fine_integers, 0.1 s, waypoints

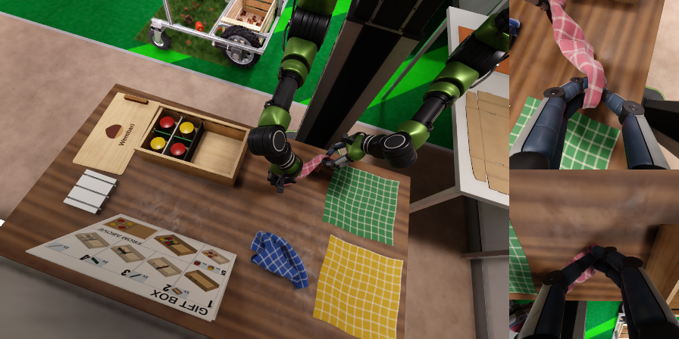R 467 -149 108, 1 0 -100, 14 -99 0, 0, tips 0 -7 146, 12 5 148, -12 5 147. L 331 -19 108, 23 -54 -81, -96 -24 -12, 0, tips 0 5 146, 12 -7 148, -12 -5 147. Base. Camera 777 -179 813, -41 -8 -91, -34 94 7
46700,-14932,10819,31325,2231,88,0,0,-689,14607,1152,509,14780,-1151,508,14664,33081,-1943,10827,21295,-17276,7884,0,0,507,14614,1152,-654,14763,-1151,-468,14720,0,0,0

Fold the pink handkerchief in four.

45623,-15534,13096,31349,2229,47,0,0,617,13950,1151,-643,14293,-1151,-383,14224,32401,-2149,13015,21680,-16597,8658,2,0,-837,13953,1152,490,14232,-1152,519,14263,7,-23,0
